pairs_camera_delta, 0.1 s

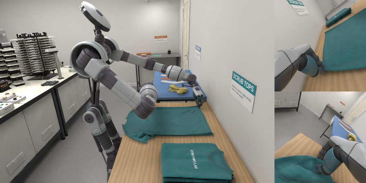R 106 128 1767, 7 94 33, 12 -34 93, 22, tips 21 30 153, 30 73 155, 6 71 155. L 564 123 1658, 16 97 20, -24 -16 96, 0, tips 20 -50 154, 30 -63 155, 7 -61 154. Base. Camera 763, -7 -94 -35

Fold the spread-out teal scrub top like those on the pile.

R: position x=+0 y=+5 z=+2 rotation rx=+0.6 ry=-0.1 rz=+0.0 grip=-5 thumb thumb_x=+1 thumb_y=+0 thumb_z=+0 index index_x=+0 index_y=-5 index_z=+0 middle middle_x=+0 middle_y=-6 middle_z=+0 | L: position x=+1 y=+0 z=+0 thumb thumb_x=+7 thumb_y=-38 thumb_z=-19 index index_x=-2 index_y=+26 index_z=-13 middle middle_x=-1 middle_y=+12 middle_z=-7 | base forward=+0 left=+0 turn_left=+0.0
